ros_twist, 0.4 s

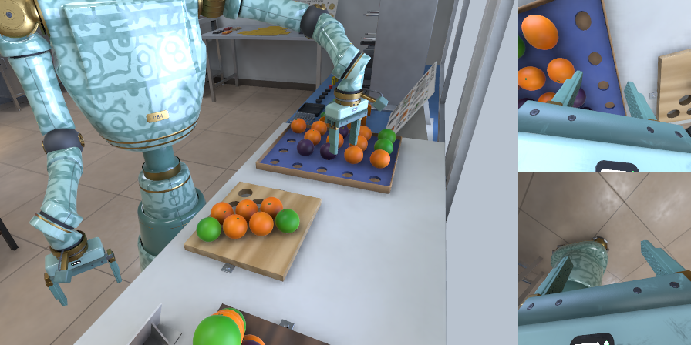R 360 -283 767, 0 0 -100, 0 -100 0, 110. L 436 409 966, -1 0 -100, 13 -99 0, 68. Base. Camera 1024 -159 1385, -75 39 -53, 49 87 -6

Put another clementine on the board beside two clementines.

right_twist: {linear: {x: 0.000, y: 0.000, z: 0.000}, angular: {x: 0.00, y: 0.00, z: 0.00}}
right_gripper: {position: 0.110}
left_twist: {linear: {x: -0.078, y: 0.164, z: -0.052}, angular: {x: 0.00, y: 0.00, z: -0.27}}
left_gripper: {position: 0.068}
cmd_vel: {linear: {x: 0.000, y: 0.000}, angular: {z: 0.000}}
